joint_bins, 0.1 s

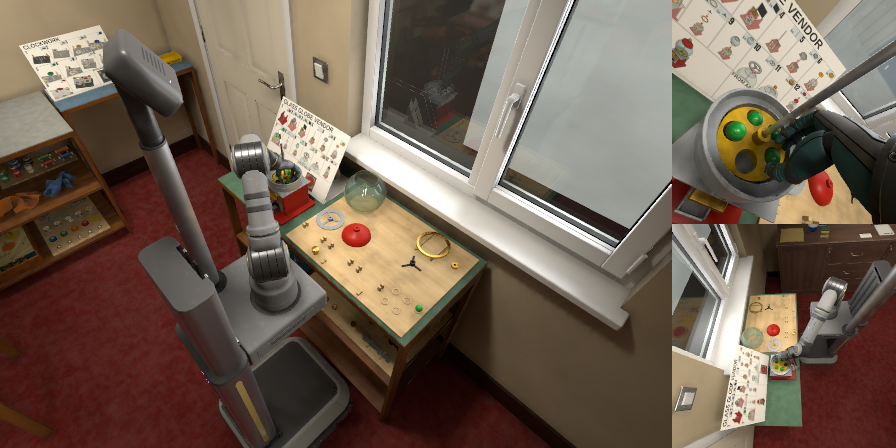R joints -61 31 -3 96 -47 48 100, 391 365 964, 1 0 -100, 99 -17 1, 27, tips 13 19 104, 20 59 105, 5 60 105. Torso joints 587. Base. Camera -232 -569 1920, 46 49 -74, 73 -68 0

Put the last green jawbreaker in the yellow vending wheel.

129 126 129 127 129 130 125 88 128 128 128 128 128 128 128 128 128 128 128 128 128
